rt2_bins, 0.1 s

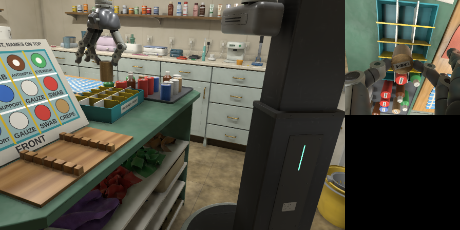R 250 574 998, 0 0 -100, 40 92 0, 42, tips 0 -35 175, 30 96 176, 0 31 177, -30 95 177. Base. Camera -705 506 1109, 93 -19 -33, -19 -98 5

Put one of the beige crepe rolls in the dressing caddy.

0 120 133 122 128 129 127 210 128 128 128 128 128 128 128 128 128 128 128 128 128 128 128
